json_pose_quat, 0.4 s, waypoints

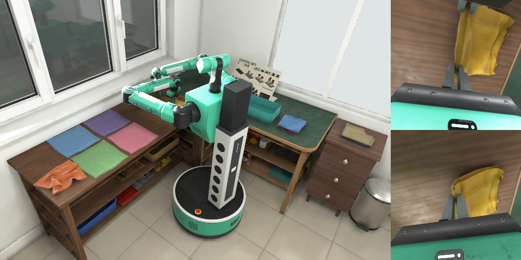R 614 -22 839, -11 -14 -98, 13 -98 13, 7. L 499 -40 838, 17 -11 -98, 14 -98 13, 8. Base. Camera -943 1167 1963, 56 -57 -60, -69 -73 5
{"right": {"position": [0.614, -0.022, 0.839], "rotation": [0.069, 0.994, 0.061, -0.061], "gripper": 0.007}, "left": {"position": [0.499, -0.040, 0.838], "rotation": [0.060, 0.992, 0.076, 0.083], "gripper": 0.008}, "base": [0.000, 0.000, 0.000]}

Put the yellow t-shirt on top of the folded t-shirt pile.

{"right": {"position": [0.621, -0.089, 0.974], "rotation": [0.003, 0.998, 0.016, -0.069], "gripper": 0.004}, "left": {"position": [0.507, -0.102, 0.974], "rotation": [0.002, 0.997, 0.019, 0.078]}}
